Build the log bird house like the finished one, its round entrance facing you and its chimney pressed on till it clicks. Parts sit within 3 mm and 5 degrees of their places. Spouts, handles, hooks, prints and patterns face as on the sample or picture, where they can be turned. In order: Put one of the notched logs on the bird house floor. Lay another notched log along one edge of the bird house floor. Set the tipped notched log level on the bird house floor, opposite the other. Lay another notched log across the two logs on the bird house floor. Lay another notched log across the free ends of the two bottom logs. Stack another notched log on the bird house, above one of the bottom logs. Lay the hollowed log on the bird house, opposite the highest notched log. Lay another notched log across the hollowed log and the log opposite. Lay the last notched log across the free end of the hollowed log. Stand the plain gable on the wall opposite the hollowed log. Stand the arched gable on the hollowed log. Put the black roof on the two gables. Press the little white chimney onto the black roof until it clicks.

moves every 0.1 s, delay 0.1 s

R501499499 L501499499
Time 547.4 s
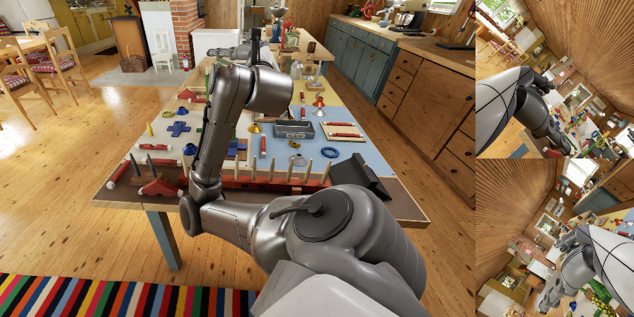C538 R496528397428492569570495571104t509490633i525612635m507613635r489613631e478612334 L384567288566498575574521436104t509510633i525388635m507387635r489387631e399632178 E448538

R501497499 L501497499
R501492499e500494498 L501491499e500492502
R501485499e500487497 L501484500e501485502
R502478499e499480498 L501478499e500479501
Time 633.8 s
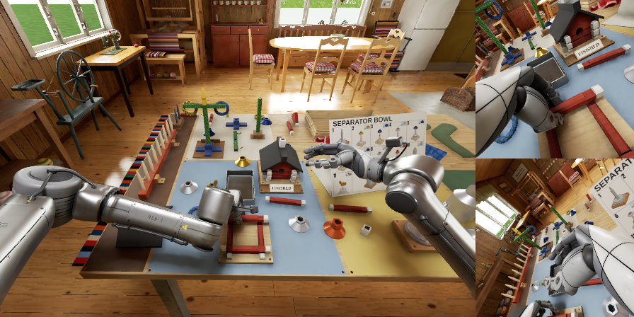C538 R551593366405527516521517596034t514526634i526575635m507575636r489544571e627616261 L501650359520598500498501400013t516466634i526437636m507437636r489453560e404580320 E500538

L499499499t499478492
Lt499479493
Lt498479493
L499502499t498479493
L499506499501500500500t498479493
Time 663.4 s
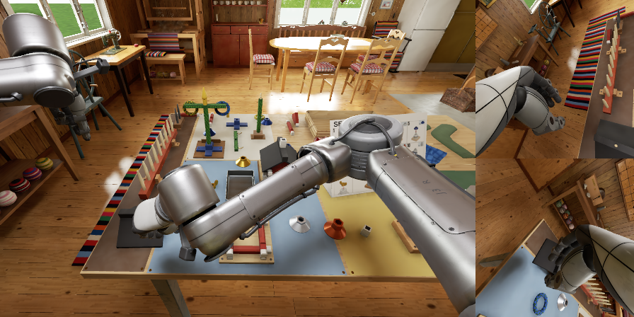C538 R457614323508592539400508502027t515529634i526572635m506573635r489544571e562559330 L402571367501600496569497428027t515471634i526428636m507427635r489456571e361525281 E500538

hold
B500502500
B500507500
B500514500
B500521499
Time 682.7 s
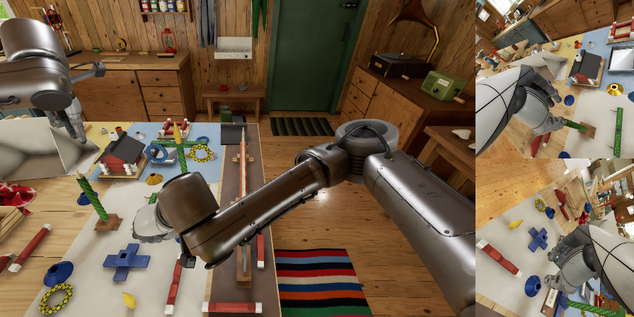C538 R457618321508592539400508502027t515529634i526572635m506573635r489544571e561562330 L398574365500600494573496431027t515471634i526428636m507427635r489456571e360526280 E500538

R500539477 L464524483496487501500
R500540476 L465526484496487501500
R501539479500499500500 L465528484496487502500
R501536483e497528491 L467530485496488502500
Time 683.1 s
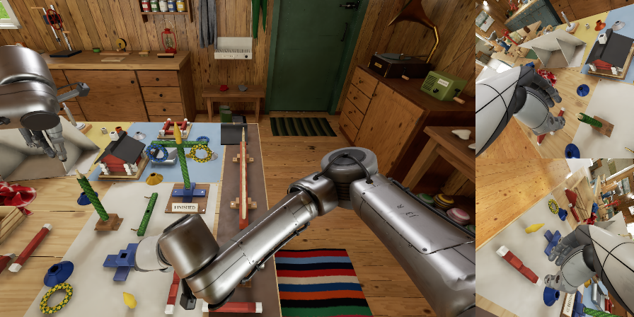C538 R457634312509591539400509502027t515529634i526572635m506573635r489544571e558578327 L383585359500599489584494447027t515471634i526428636m507427635r489456571e356529274 E500538

R501528489 L468533485497488501500
R501518495 L470535486497489501500
R501508498 L471535486497489501500
L471535487497489501500e498508499
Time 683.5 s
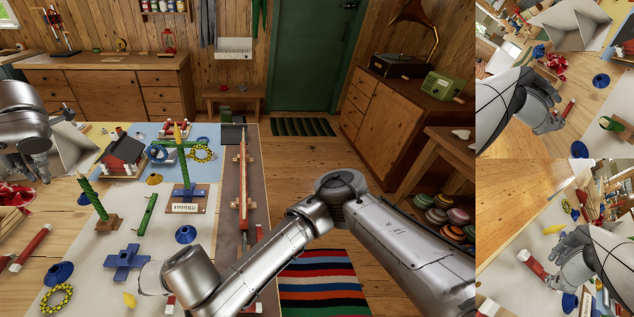C538 R457647307508591539400509501027t515529634i526572635m506573635r489544571e557588324 L368600352501599484593493463027t515471634i526428636m507427635r489456571e354533270 E500538

L471536487497489501500
R501499499 L471536487497490501500
L472537487497490501500
L474538488498491500500
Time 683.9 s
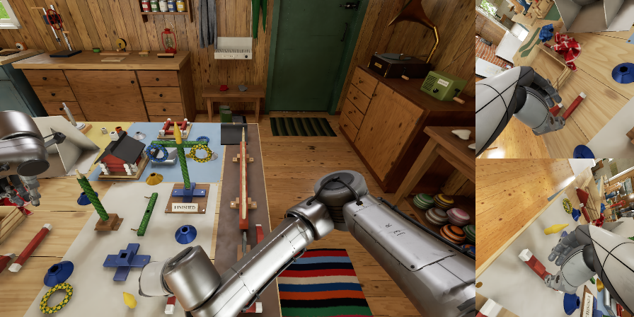C538 R457648307508592539400509501027t515529634i526572635m506573635r489544571e557588324 L355616347503598479598492479027t515471634i526428636m507427635r489456571e352537270 E500538

L476539489498491500500
L477539489498491501500
L480538490498493501500
L483536492499494500500e503516510
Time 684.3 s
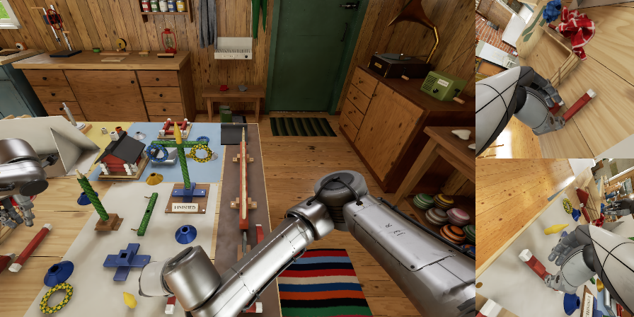C538 R457648307508592539400509501027t515529634i526572635m506573635r489544571e557588324 L343634342507597475599491494027t515471634i526428636m507427635r489456571e352544272 E500538

L490528495500496500500
L497518497
L501508498500500501500
hold
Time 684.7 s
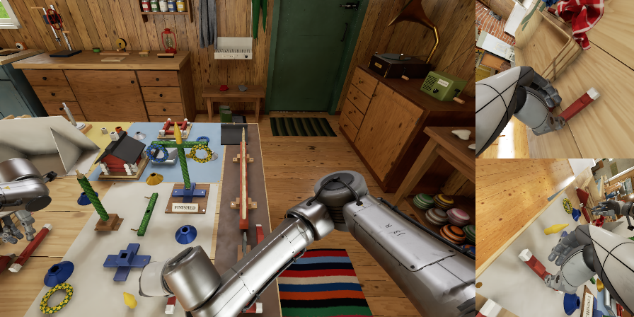C538 R457648307508592539400509501027t515529634i526572635m506573635r489544571e558588324 L338647340509596474600491500027t515471634i526428636m507427635r489456571e353550275 E500538

hold
hold
hold
R500506499499500500500 L500505499
R499513499 L500512500
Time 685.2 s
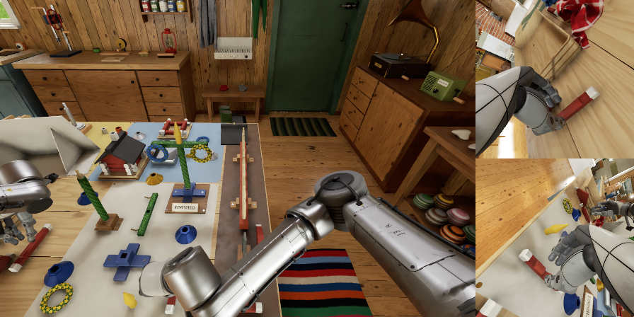C538 R457648307508592539400509501027t515529634i526572635m506573635r489544571e557589324 L338648340508596474600492500027t515471634i526428636m507427635r489456571e353551275 E500538

R500515499 L500514500
R500515499 L501513500
R501513499 L501512499
R501510499 L501510498
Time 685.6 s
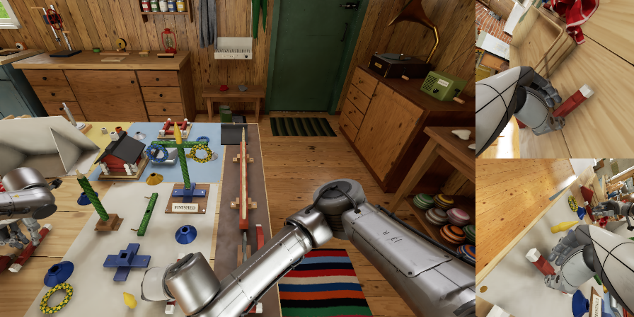C538 R456655307508592538400509501027t515529634i526572635m506573635r489544571e558593322 L338655340508596474600491500027t515471634i526428636m507427635r489456571e354554277 E500538

R501506499
R502503499500501500500 L501500499
hold
R502502500t500503500i501499501m500497500 L501500499500500499500t501497500i500505500m500503500
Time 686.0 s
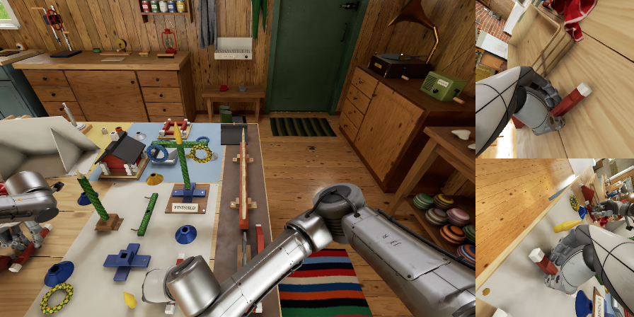C538 R456657307508592539400508502026t515529634i525571635m506573635r489544571e558595321 L338657340508596474600492500027t515471634i526428636m507427635r489456571e354556277 E500538

Rt501504500i501498501m500496500 Lt501495500i500506500m500505500
Ri501497500m500496500 Li500507499
Rt501503500i501496500m500496500 Lt501496500i500507499m500505500
Rt500503500i500496500m500496500 Lt501496500i500506500m500505500
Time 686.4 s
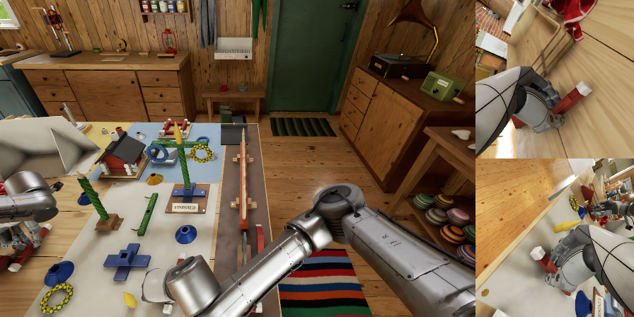C538 R456657307508592538400508502020t516533634i525569635m506569635r489544571e558595321 L338657340509596474600491500018t516467634i526434635m507432635r489456571e354556277 E500538

Rt500503500i500496500m500496500 Lt500501500i500499500m500505500
Rt500499500i500495500m500496500 Lm500502500
Rt500503499i500499499m500499499 Lt501491497i499505498m500503498r500500499
Rt501512497i500496499m500496498r500500498 Lt502481495i498509498m500505497r500500497
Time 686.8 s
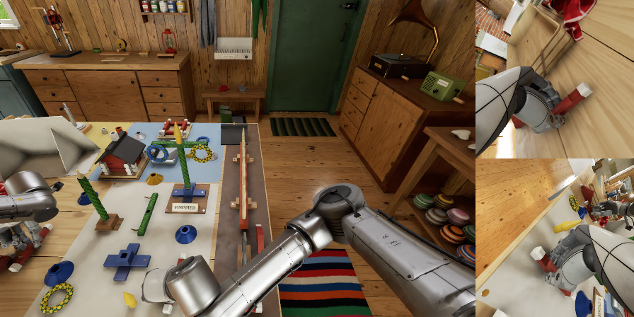C538 R456657307508592538400508502016t516533634i525566636m506565635r489544571e558595321 L338657340509596474600491500017t515468634i526435635m507436636r489456571e354556277 E500538

Rt502520494i499493498m500494497r500500497 Lt503476493i498512497m499509496
Rt502521493i499491497m500492496r500500497 Lt502478493m499509496r500500497
Rt502520493i499490497m499490496r500500497 Lt502479493i498512496m499510496r500500497
Rt502519493i499489497m499490496r500500497 Lt502479493r500500497
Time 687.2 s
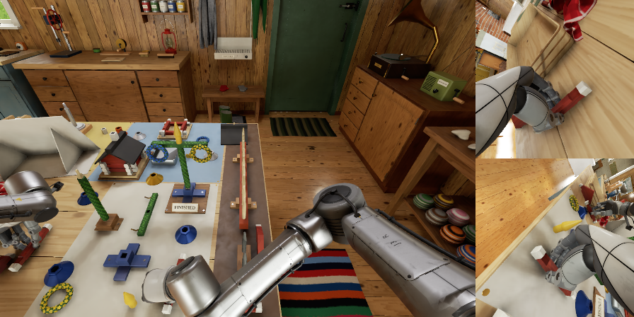C538 R456657307508592538400508502013t516537634i525567635m507565635r489544568e558595321 L338657340509596474600491500013t516465634i526436636m507435635r489456568e354556277 E500538

Rt501519493r500500497 Lt502479493r500500497
Rt501519493r500501497 Lt502479493r500499497
R503497500t501519493i499490497r500501497 L502493500t502479493r500499497
R503487500t501519493r500501497e497487506 L502483500t502479493r500499497
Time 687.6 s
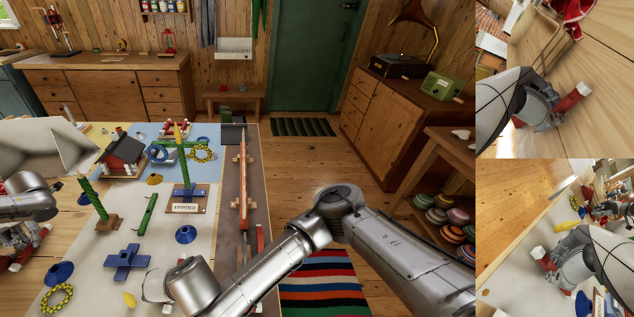C538 R456657307508592538400508502013t516536634i525566635m506565635r489544564e558595321 L338657340509596474600491500013t516465634i526436636m507436635r489456564e354556277 E500538

R505472502500501499500t501516495i499491497m500492497r500501497 L503470500500501500500t501486495i499509497m500506497
R509461504500503499500t501513496i499493498m500493497 L506458500500503500500t501486495r500499498
R516458508501506500500t501513496r500501499 L512451501500506500500t501484495m500507497
R524460514501509500500t501515495i498492497m500492496r500501499 L518450504500508500500t501482494i498510496m499508496r500498499e499476493
